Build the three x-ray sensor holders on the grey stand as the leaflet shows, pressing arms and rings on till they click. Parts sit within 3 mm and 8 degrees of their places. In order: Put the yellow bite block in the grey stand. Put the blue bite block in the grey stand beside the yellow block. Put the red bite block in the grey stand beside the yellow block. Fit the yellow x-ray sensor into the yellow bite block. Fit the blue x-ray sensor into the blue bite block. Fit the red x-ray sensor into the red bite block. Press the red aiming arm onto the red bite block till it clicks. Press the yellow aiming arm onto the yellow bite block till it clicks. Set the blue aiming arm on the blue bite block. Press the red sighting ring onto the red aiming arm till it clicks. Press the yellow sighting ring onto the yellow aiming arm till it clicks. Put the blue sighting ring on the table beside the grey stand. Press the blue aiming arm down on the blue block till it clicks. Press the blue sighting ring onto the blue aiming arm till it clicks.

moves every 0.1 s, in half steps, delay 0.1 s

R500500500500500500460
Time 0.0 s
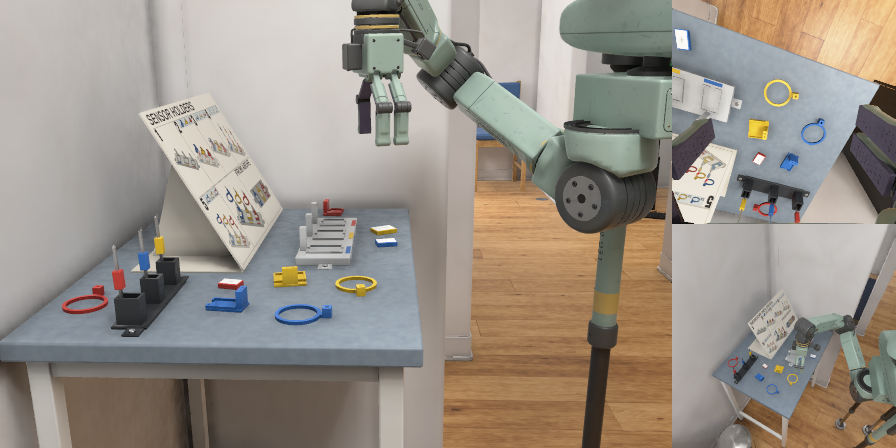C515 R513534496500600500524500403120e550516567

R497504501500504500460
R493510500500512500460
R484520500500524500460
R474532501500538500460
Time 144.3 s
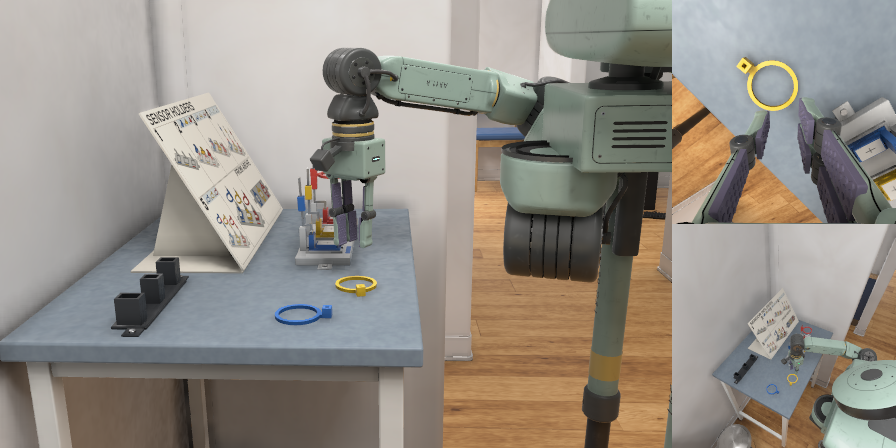C515 R505573501501600500415500553027e587531533

R505516445499414502500e479518511
R505514452497422501500e485504505
R505512461498436499500e485496502
R505508473498456499500e486504504
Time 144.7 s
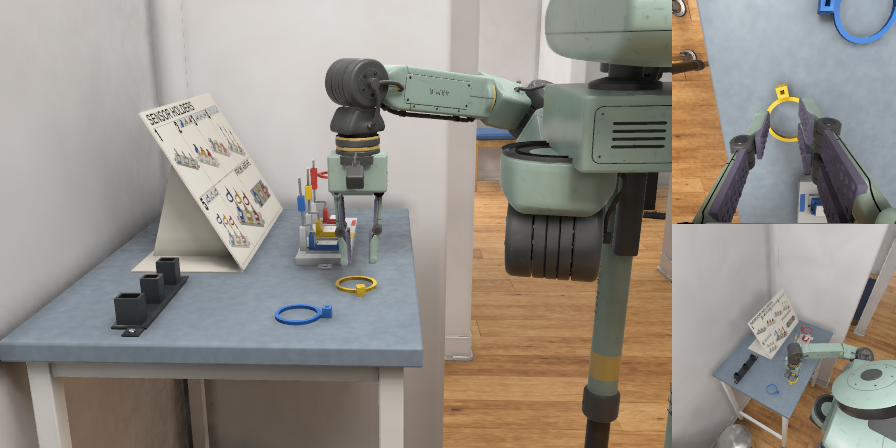C515 R506575491500600500400500504027e584532534

R500504484500474500500
R500502493500488500500
R500500496500496500500
hold
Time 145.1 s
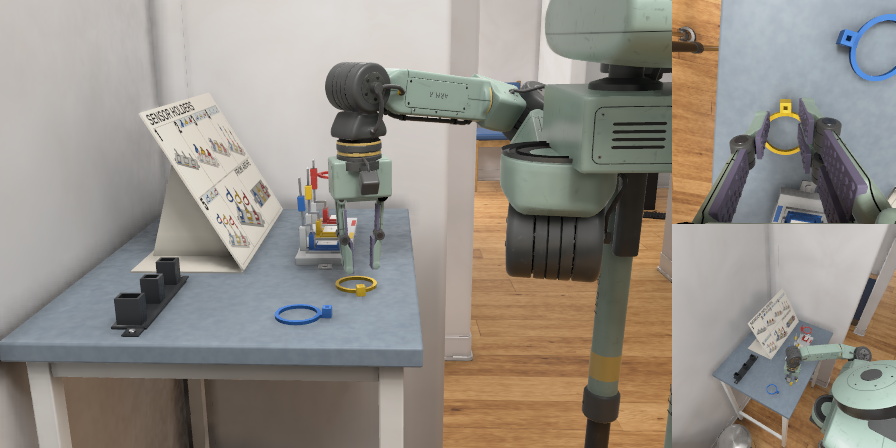C515 R506576488500600500401500486027e581532535

hold
hold
R499512502
R496522502
R496534500
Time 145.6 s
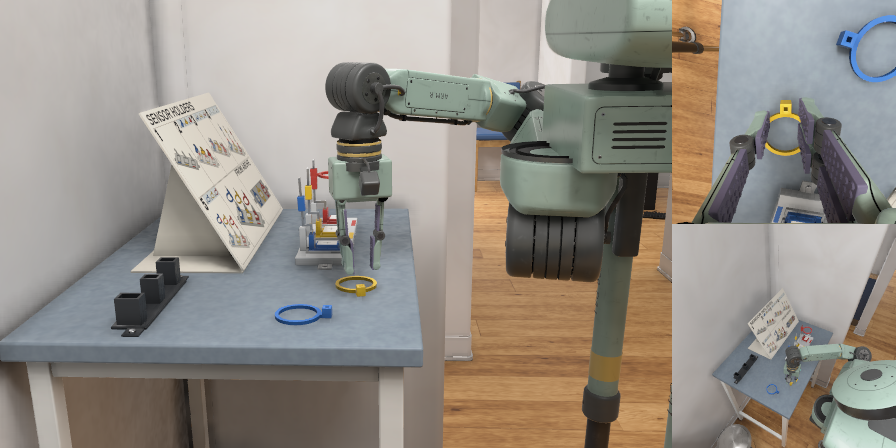C515 R506577488500600500401500486028e581533535

R497538498
R500532500
R500518500
R500508500
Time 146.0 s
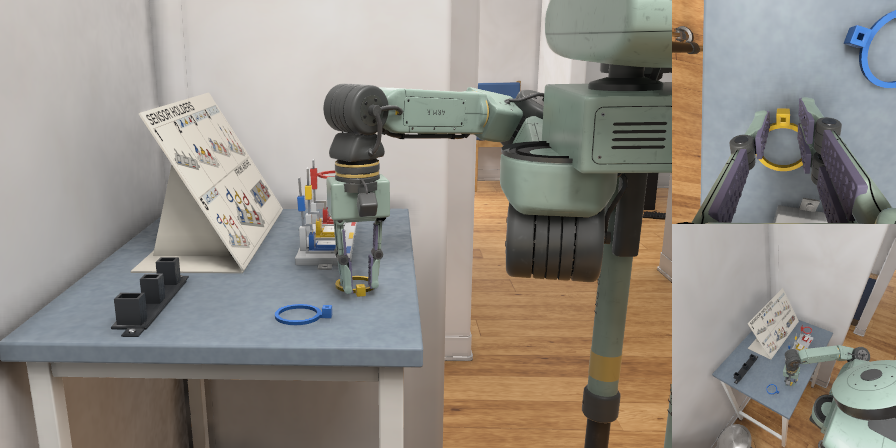C515 R505585488500600500401501486027e581537536

hold
hold
R500500500500500500473
hold
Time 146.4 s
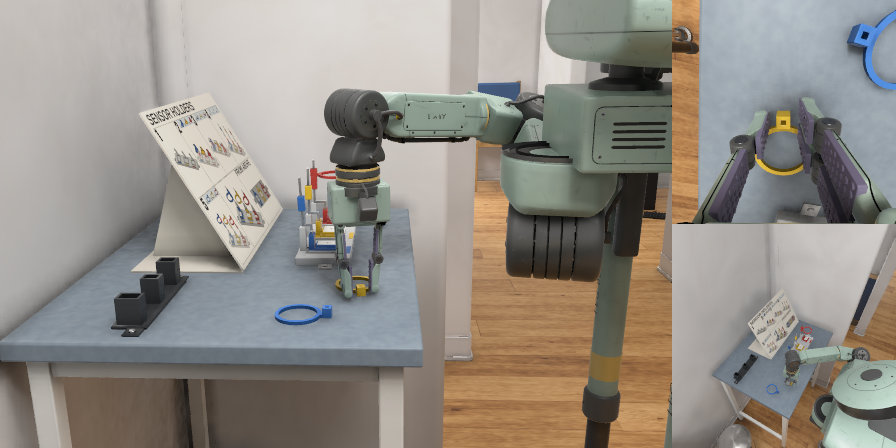C515 R505585488500600500401500486027e581537536

hold
hold
hold
hold
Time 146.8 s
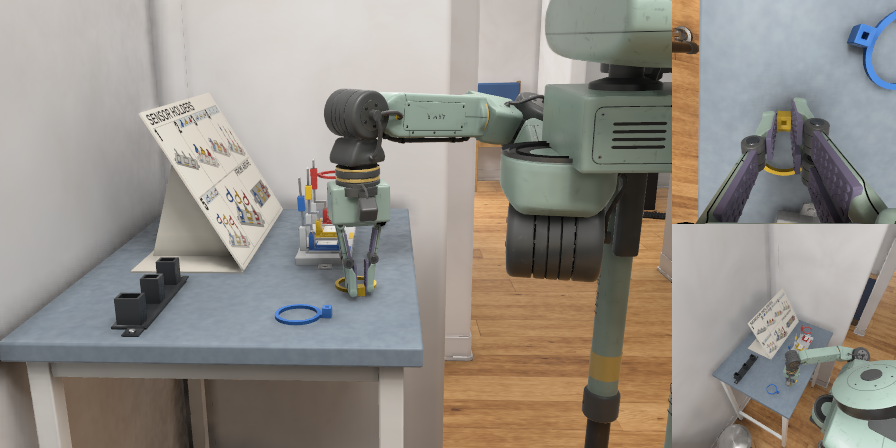C515 R505586488500600500401500486013e581537536

hold
hold
R500498500
R500488500
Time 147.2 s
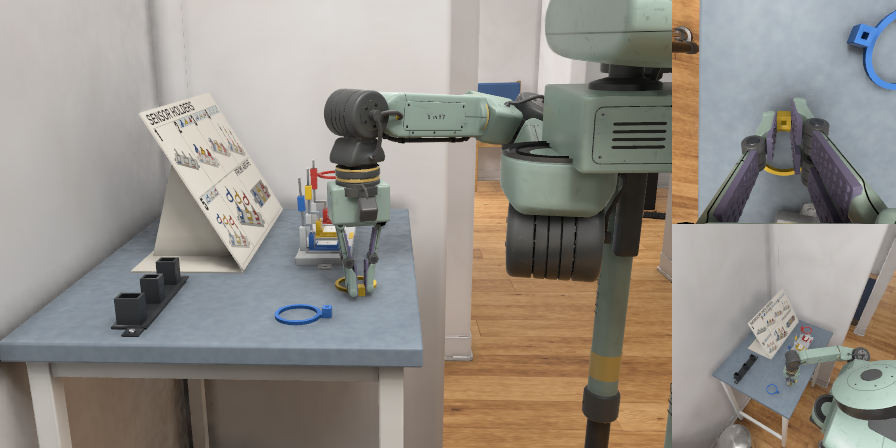C515 R505585488500600500401500486012e581537536

R500478500
R500470500
R500466500
R500476500
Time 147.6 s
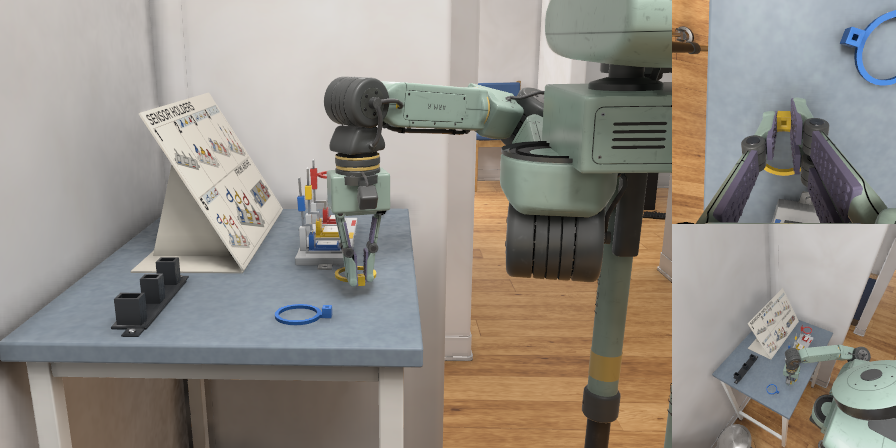C515 R505579488500600500401500486012e580534535

hold
hold
hold
R501496510500506500500
R504490525500514500500
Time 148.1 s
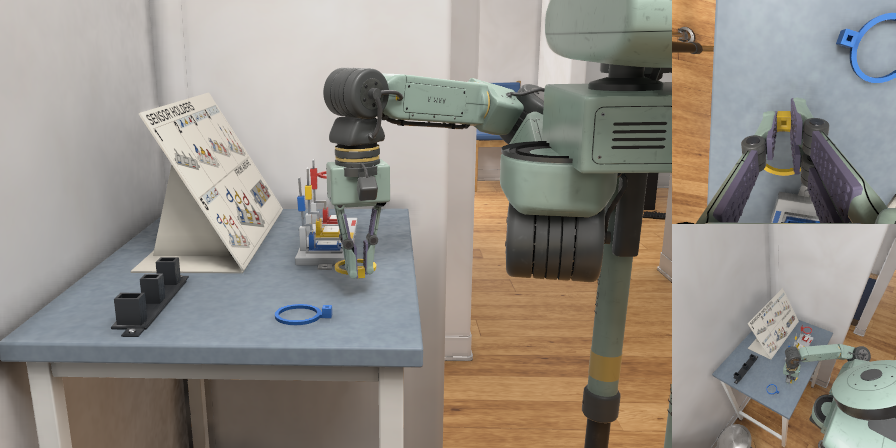C515 R505578488500600500401500486012e580534535

R507482546500528500500
R511476564500542500500
R514466587500556500500e558478476
R514460601500566500500
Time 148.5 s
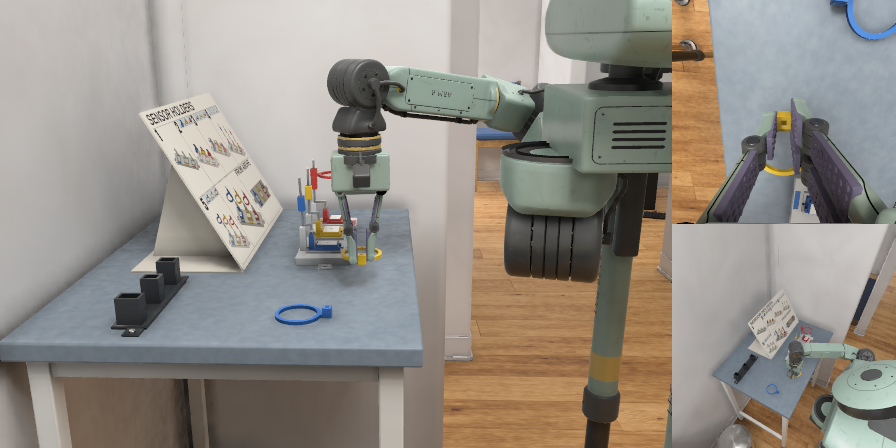C515 R507574499500600499401500511012e590531532

R514458606502570501500
R509458607503572499500
R494458604503572499500
R477458598503570499500e476470497
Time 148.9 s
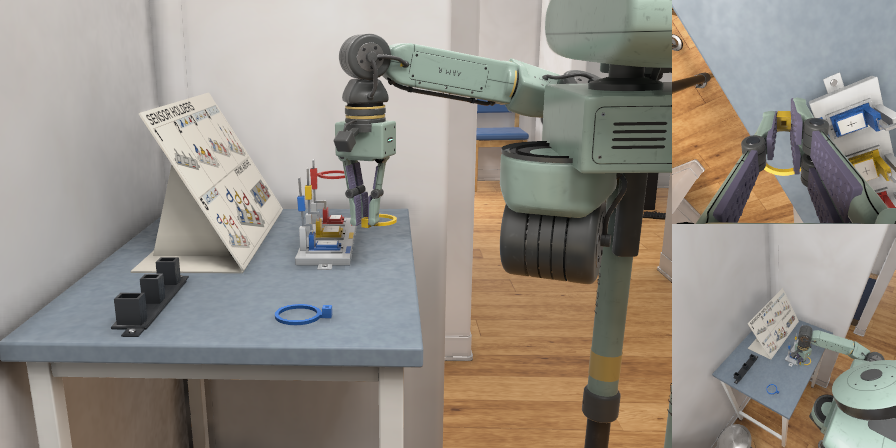C515 R509566520500600499416500554012e597527528

R455456592503570499500e445484514
R436456588502572501500e422490521
R428458583503570499500e412492520
R425458579503568499500e404496517
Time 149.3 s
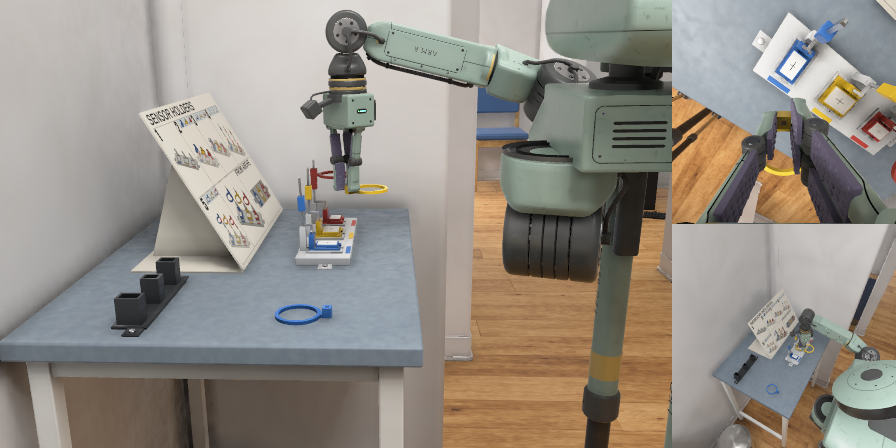C515 R499555542500600499461501592012e581522531

R432466567503560499500e411498513
R444472555502550501500e428494504
R461480538503534502500e451496501
R476488521503520502500e466502503
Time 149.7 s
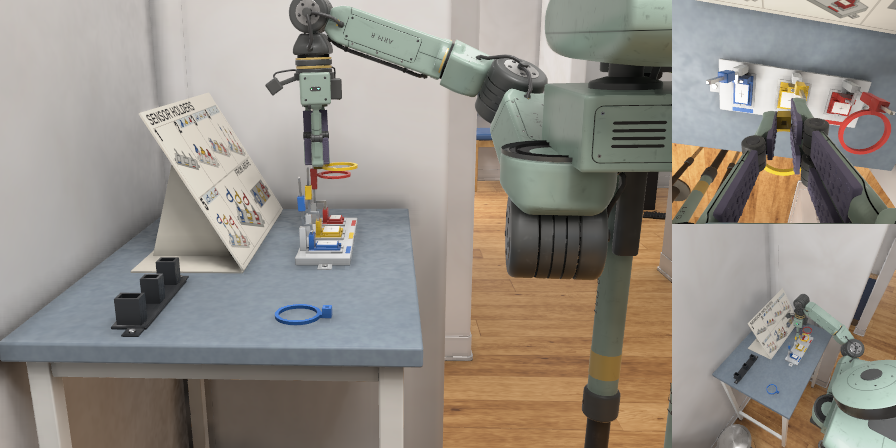C515 R488549555500600498498502600012e568522532

R487494511503510499500
R492498505
hold
hold
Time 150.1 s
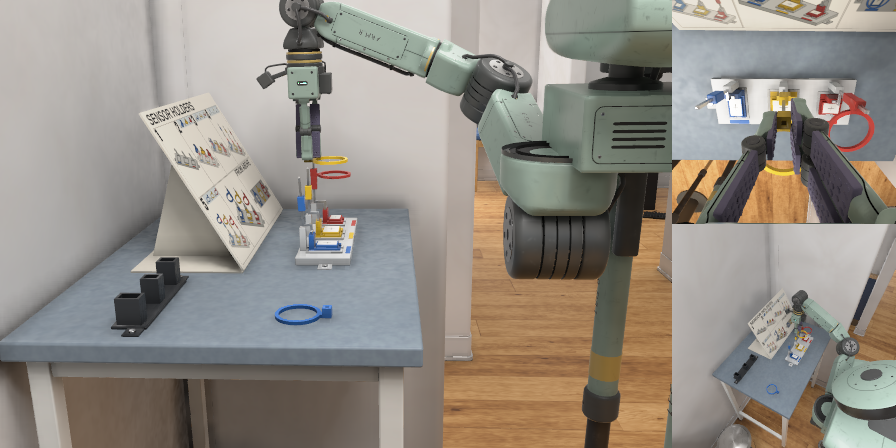C515 R485547558500600500508500600012e563522532

hold
R498506499
R498510499
R498512499
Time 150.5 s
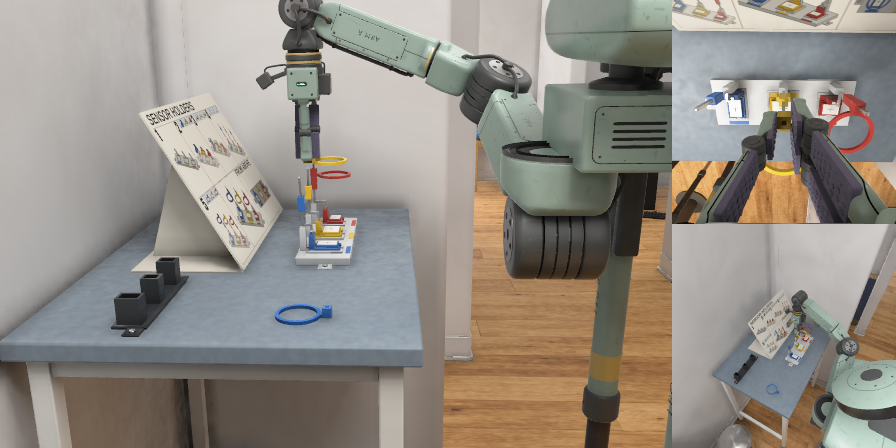C515 R484548558500600500508500600012e563522532

R500512500499502502500
R500512500
R500510500
R500508500
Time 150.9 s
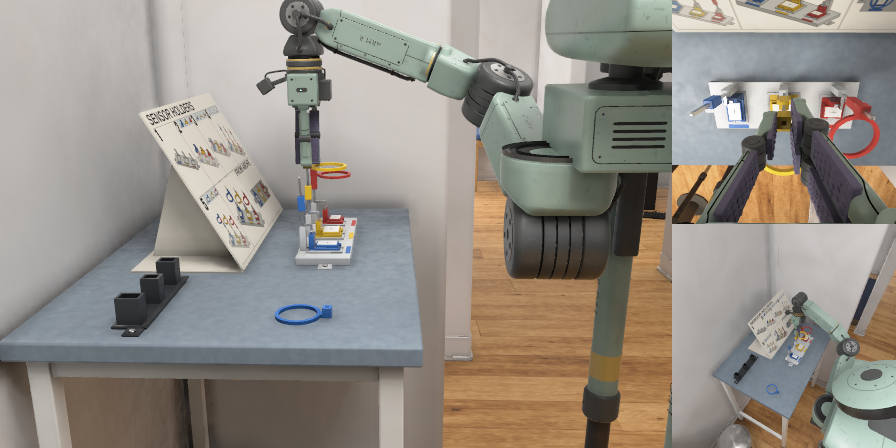C515 R484550558499600500509500600012e564523533

hold
R500502500
hold
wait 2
R500508500
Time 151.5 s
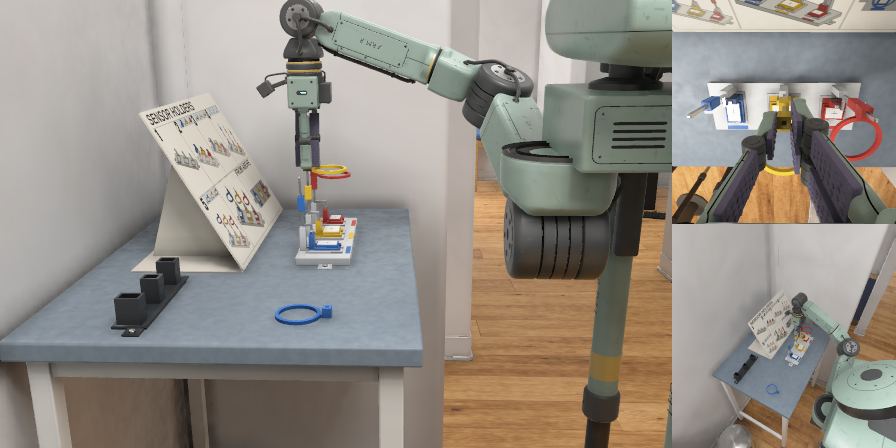C515 R484551558499600500509500600012e564524533

R500518500
R500528500
R500530500
R500526500
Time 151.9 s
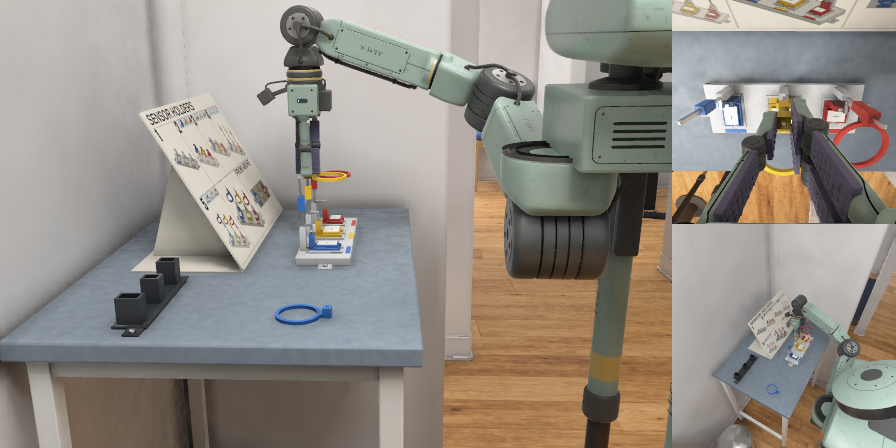C515 R484555558499600500509500600012e565526534

R500520500
R500514500
R500518500
R499524502
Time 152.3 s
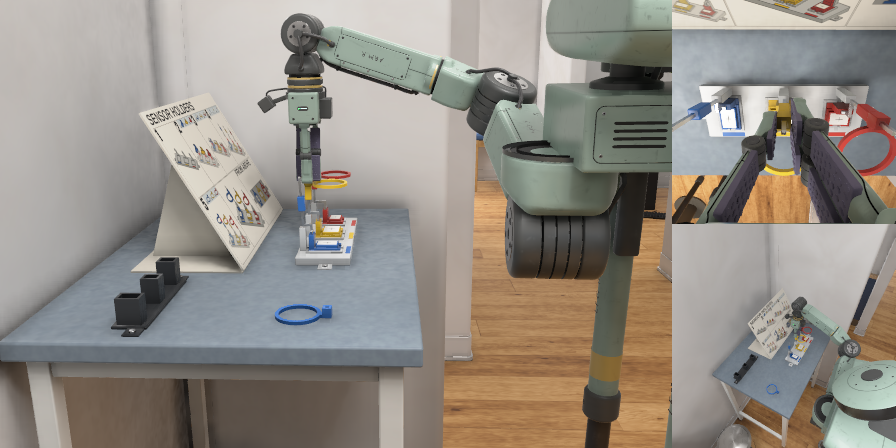C515 R484558558499600500509500600012e566527535

R499530502
R497530501
R497534501
hold
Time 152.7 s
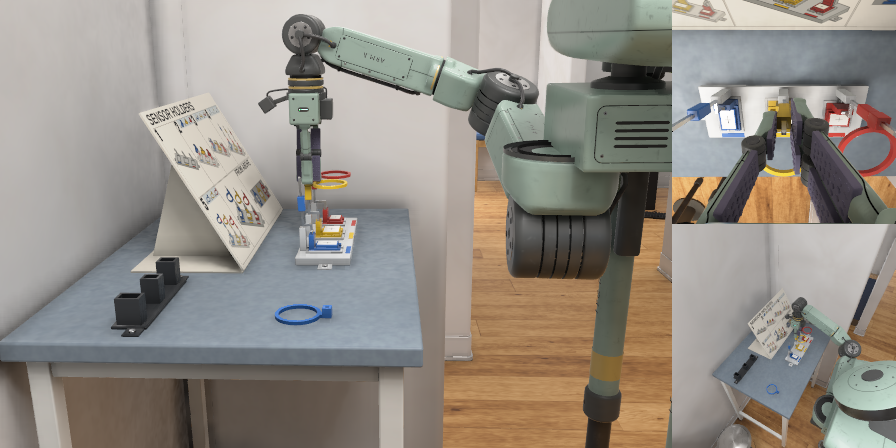C515 R484558558499600501509499600012e567528535

hold
R499524502
R499516502498500499500
R499508502500500500500
R498502499500500500512
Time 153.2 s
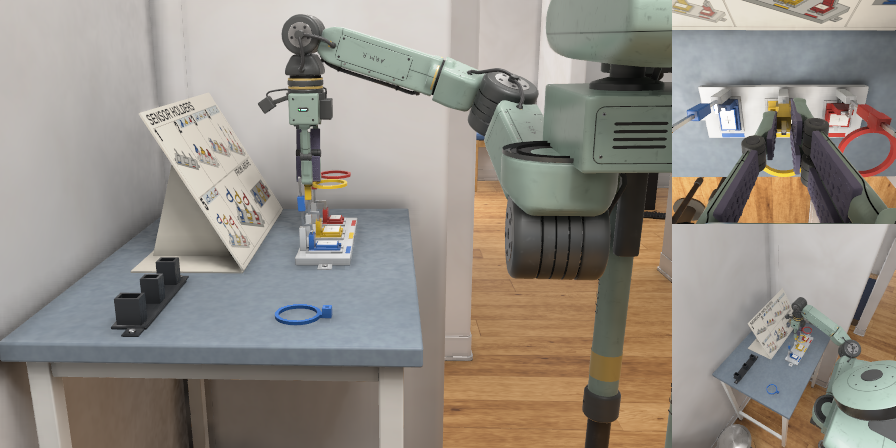C515 R484558558499600501509500600012e567528535

R498500499
hold
hold
hold
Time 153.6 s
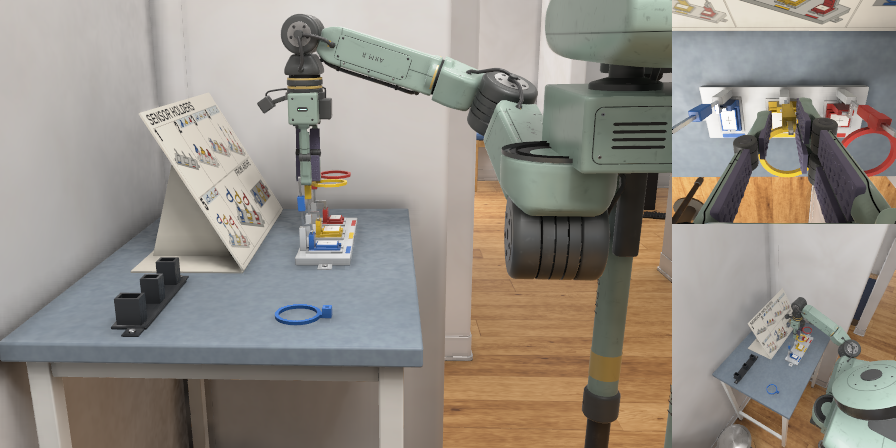C515 R484558558499600501509499600024e567527535

hold
R502500501
R499494502
R497486501
R491470499
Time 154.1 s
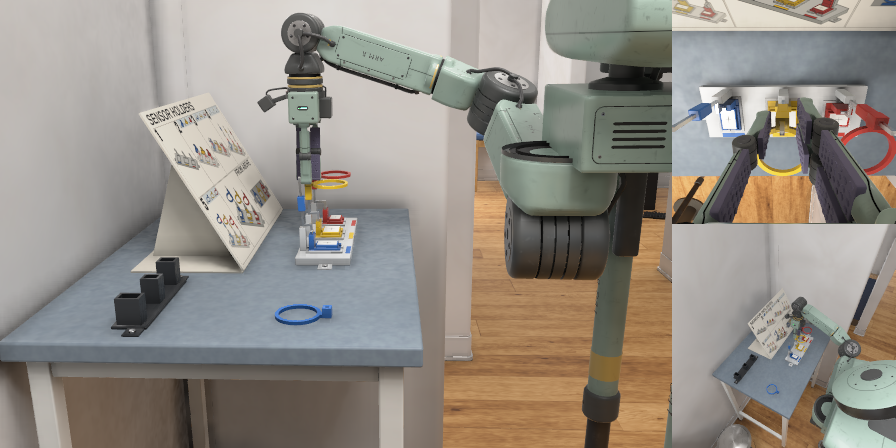C515 R484557558499600501509500600024e567527534

R487458499
R486462501
R490474501
R495488501
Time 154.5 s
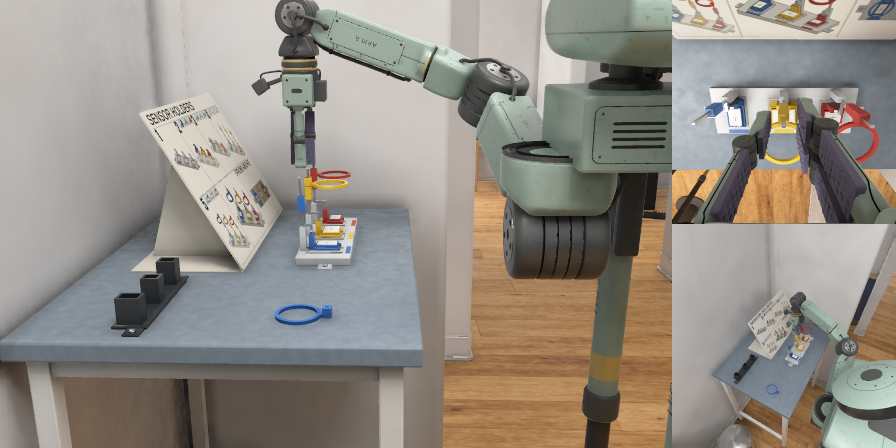C515 R482549558499600501509500600024e562523533

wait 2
R500500500
hold
R499498497500498500503
R498494496500496500500
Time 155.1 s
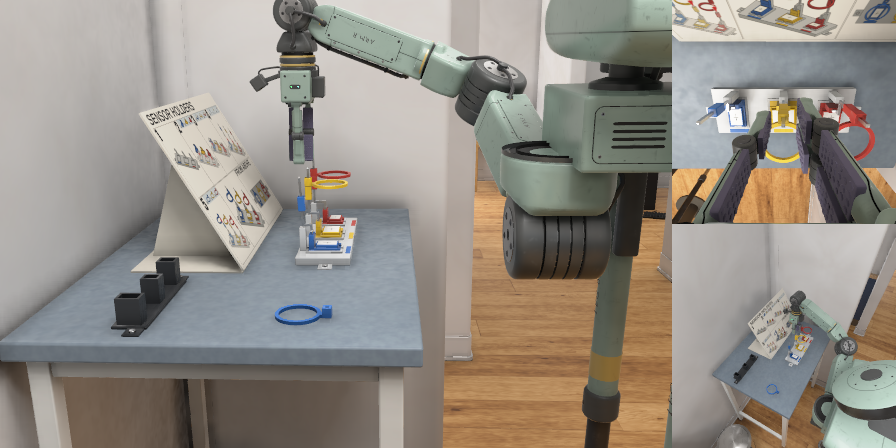C515 R481548558499600501509500600024e561522533

R493490484500486500500
R486492469500472500500
R475502448500454500500
R466512429500434500500
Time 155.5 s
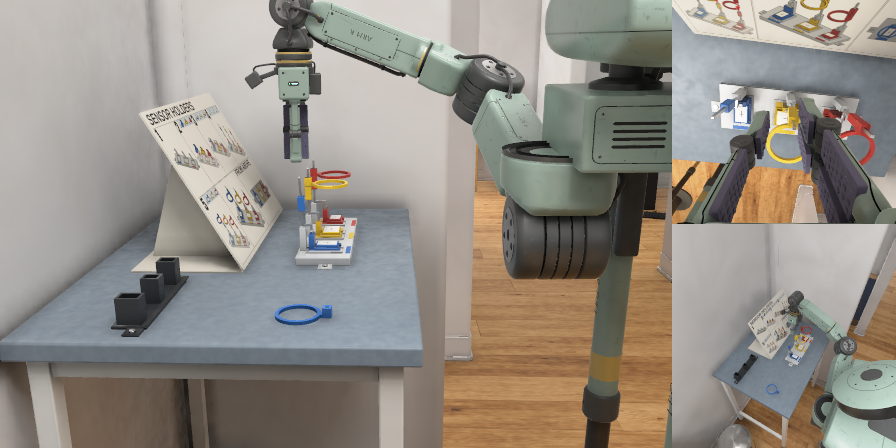C515 R479547553499600500493499600027e560522532

R462522415500420500500
R464528407500416500500e484500500
R474532406500412500500e488502500
R490532408498412499500e490518506
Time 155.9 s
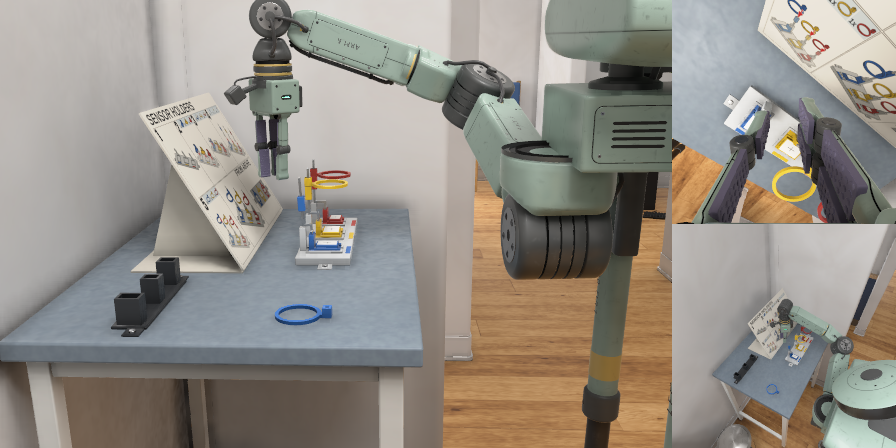C515 R471552534499600500438499579027e556524533

R506532411498412499500e504512505
R521532410498410499500e516508505
R532530414498412499500e518518508
R538534413498408499500e520508505
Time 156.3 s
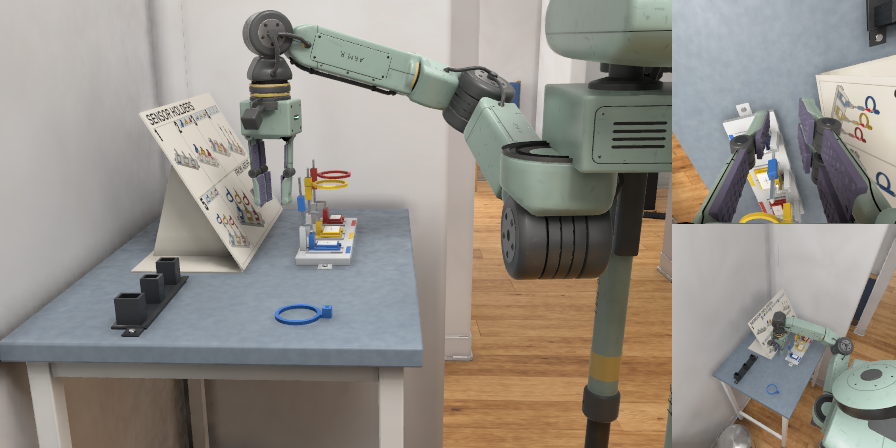C515 R473559515499600500403499524027e557526534

R538534413498410499500e514508504
R538532416498412499500e506516506
R537532417498412499500e505508503
R538532416498410499500e496508502
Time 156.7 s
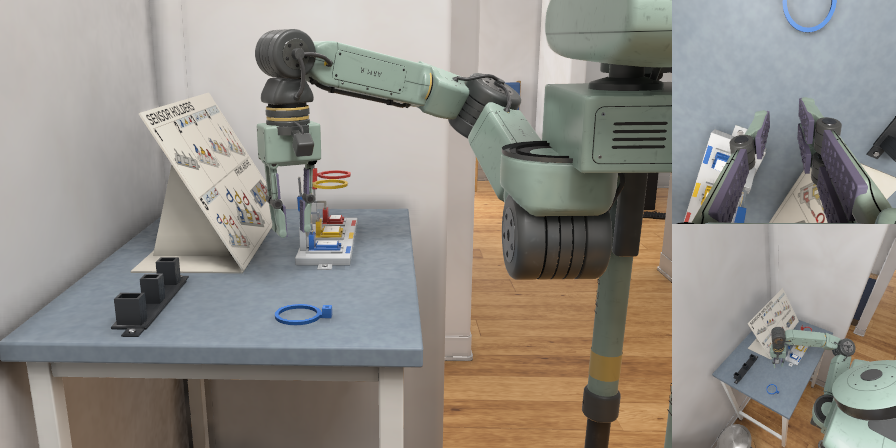C515 R481566497500600500409500458027e559529535

R538532413498410499500e482524508
R537532415498412499500e480510502
R534530423498418499500e479504499
R531524432500428500500e472510500
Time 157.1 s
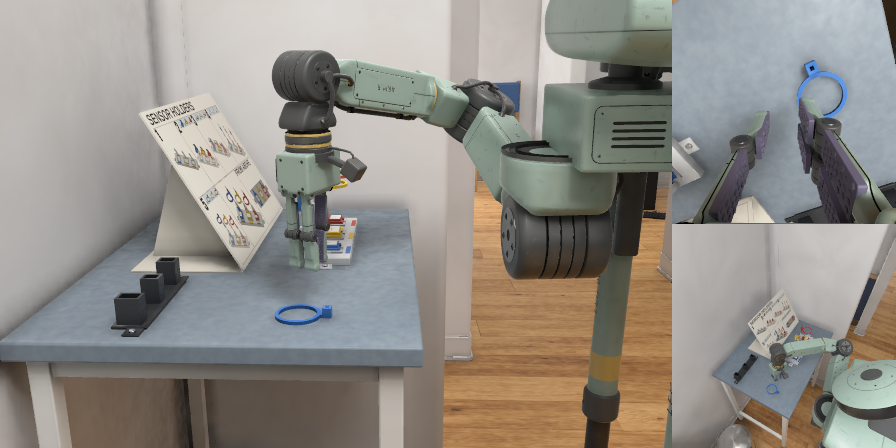C515 R489573478500600500454500411027e557531536

R521518449498446499500
R512512468498468499500
R507506483498484499500
R504502493
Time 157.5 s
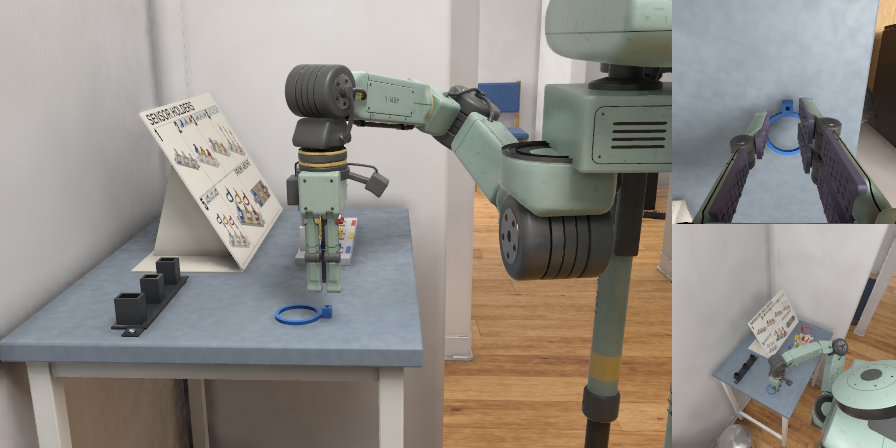C515 R494576468500600500488500401027e551533536

R501502498500498500500
hold
hold
hold
R497510501
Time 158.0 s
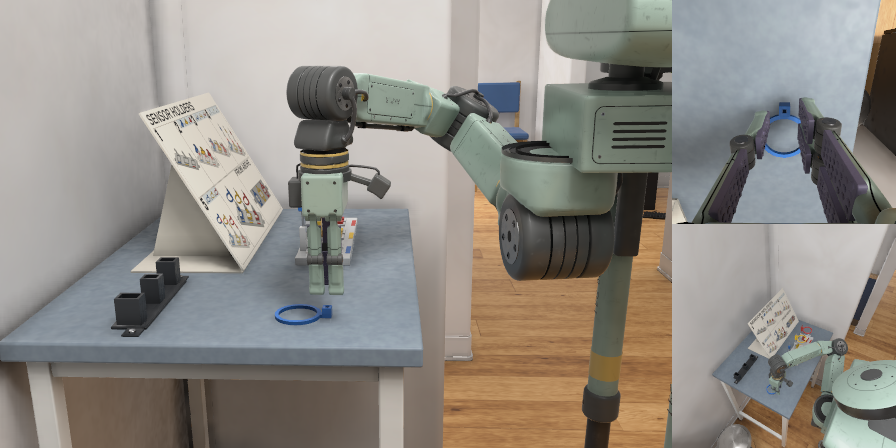C515 R494577468500600500489500401027e551534536

R496522500
R497534498
R497538498500502500500
R498530499
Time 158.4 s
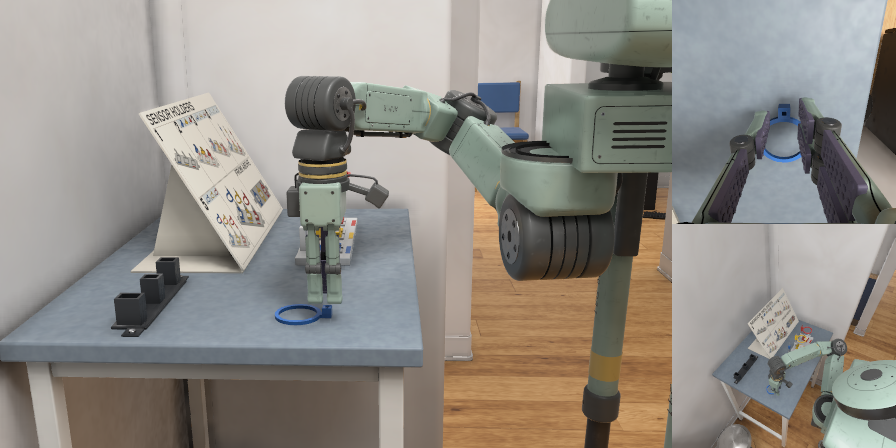C515 R493582468500600500489500401028e550537536

R500518500
hold
hold
R500500500500500500473
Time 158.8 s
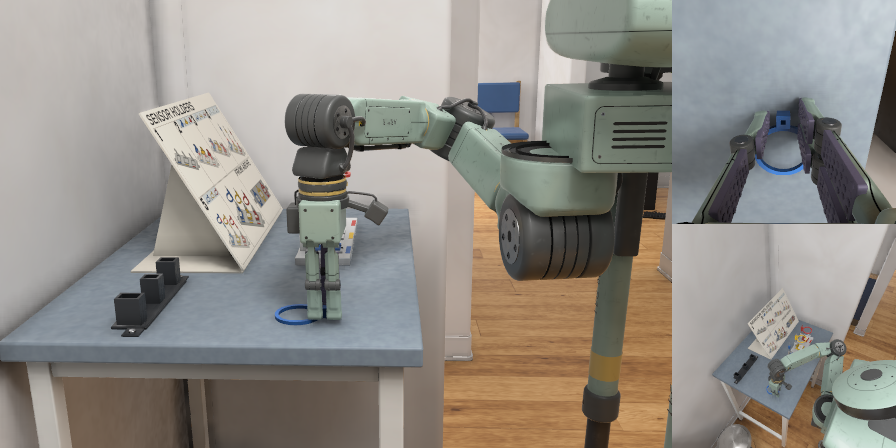C515 R493585468500600500488500401027e550538537

hold
hold
hold
hold
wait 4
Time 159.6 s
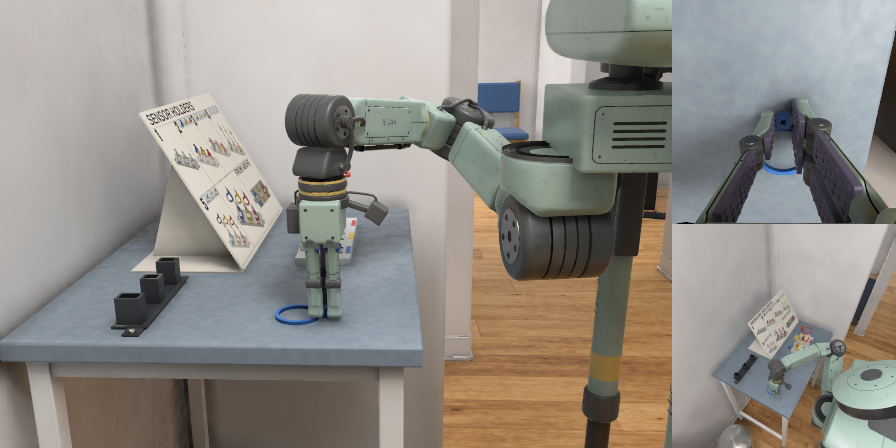C515 R493585468500600500488500401013e550538537

hold
hold
hold
R500498500
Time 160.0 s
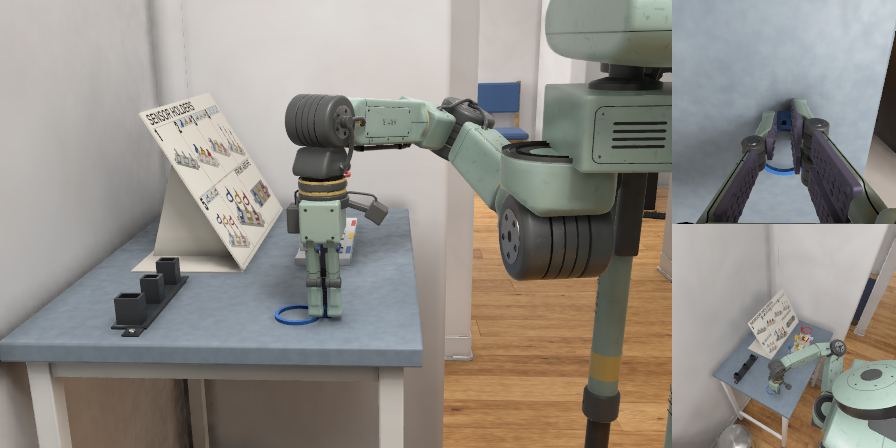C515 R493585468500600500488500401013e550538537

R500490500
R500480500
R500470500
R500464500
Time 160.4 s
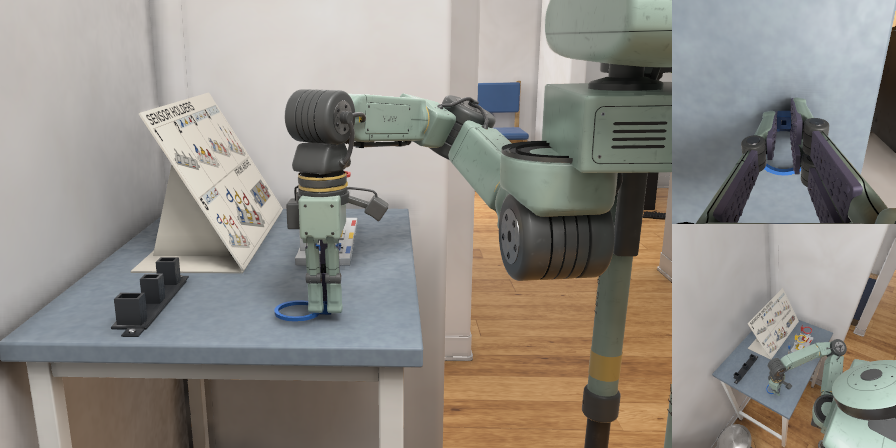C515 R493583468500600500488500401012e550537536

R500476500
Re503492499
hold
R500500500
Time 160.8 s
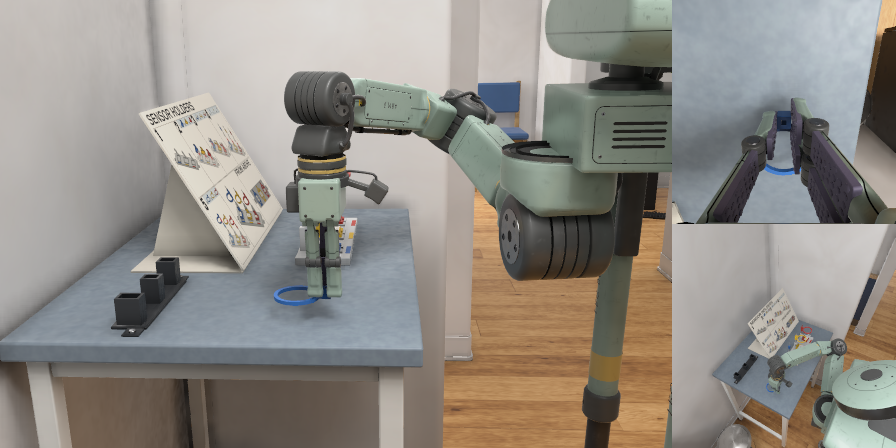C515 R493578468500600500488500401012e550534536

hold
R499498506500508500500
R496494514500518500500
R496488526500534500500
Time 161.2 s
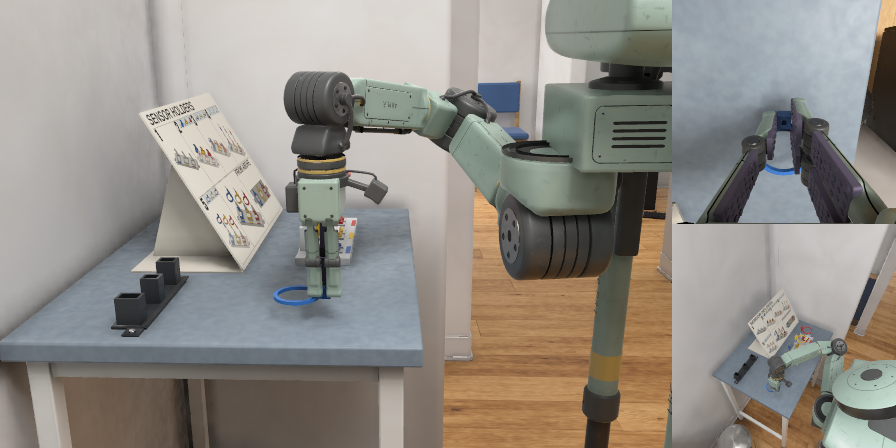C515 R493578468500600500486500401012e550534536

R495482536500548500500
R494476550500564500500e550468495
R490474559500578500500e555460489
R490470564500586500500
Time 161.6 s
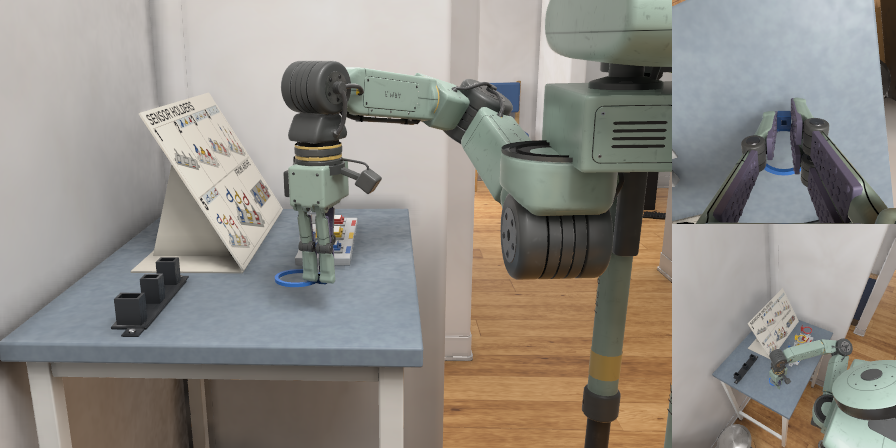C515 R492575476500600500453500412012e558530535

R490470564502584501500
R489470566502584501500e532482493
R490470564500586500500e523492497
R489470566500586500500e519490495
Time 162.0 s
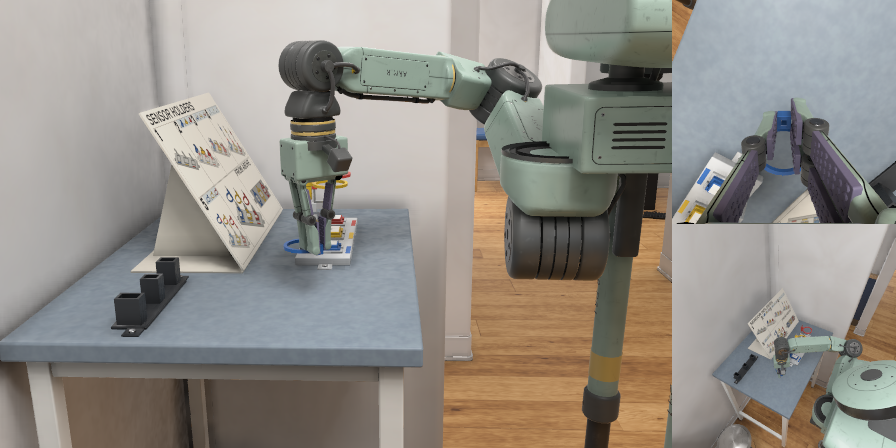C515 R490568490500600500410500457012e567523533

R489470566503586499500e512494495
R490472564503586499500e506496497
R490472564502586501500e503500499
R490470564500586500500e500500500
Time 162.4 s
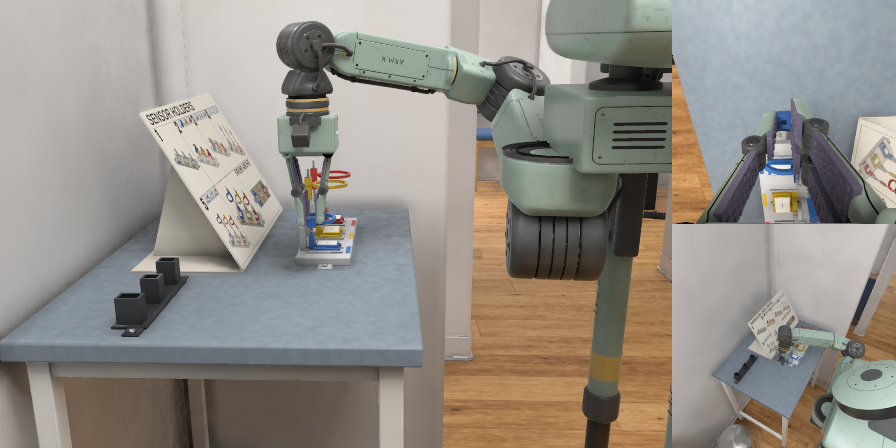C515 R487561506500600500404500528012e571522532

R490470564500586500500e498498499
R489470566503586499500e494496499
R489470566503586499500e491496499
R491472562500584500500e488498500
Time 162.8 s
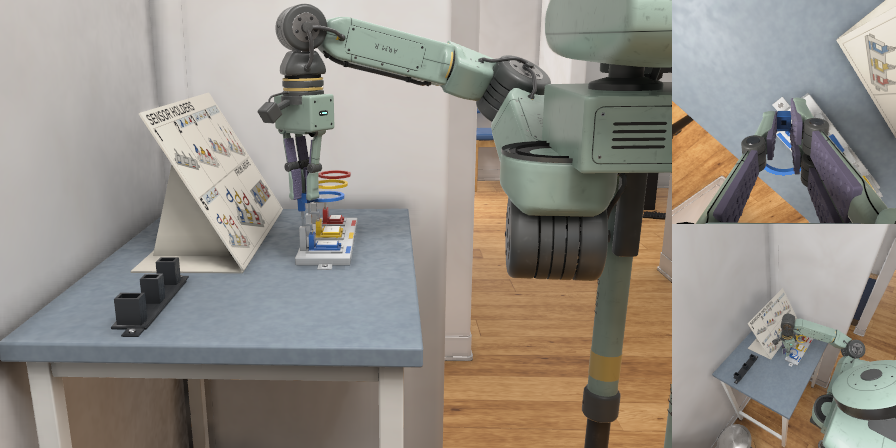C515 R485554520500600500440500580012e569522532

R492472560502580501500e486500501
R491474555503572499500e483502501
R491480543503558499500e484498500
R494488529500540500500
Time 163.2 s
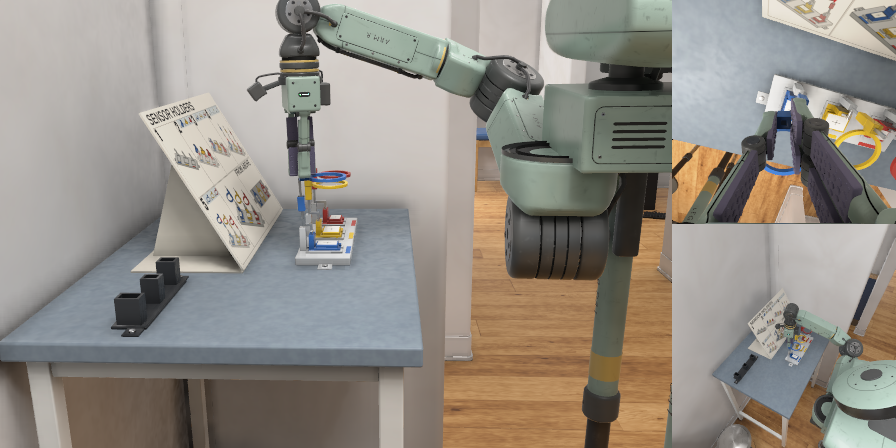C515 R483549531500600499487501599012e567522532

R498492515500524500500
R500496507500512500500e497502501
hold
R499500502e495510504
